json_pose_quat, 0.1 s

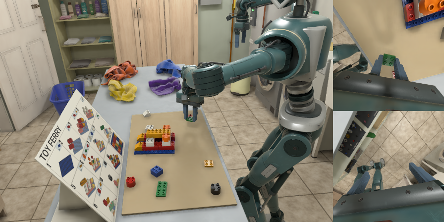R 346 -333 249, 0 0 -100, 0 -100 0, 110. L 359 279 64, 0 -1 -100, 100 -2 0, 31. Base. Camera -108 1189 644, 48 -74 -47, -85 -52 -5
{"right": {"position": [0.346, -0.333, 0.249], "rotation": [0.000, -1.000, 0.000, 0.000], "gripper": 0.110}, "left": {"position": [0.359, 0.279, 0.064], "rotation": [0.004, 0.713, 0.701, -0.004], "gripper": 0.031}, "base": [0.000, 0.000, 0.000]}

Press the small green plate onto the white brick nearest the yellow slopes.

{"left": {"position": [0.388, 0.324, 0.081], "rotation": [0.004, 0.655, 0.756, -0.003], "gripper": 0.021}}
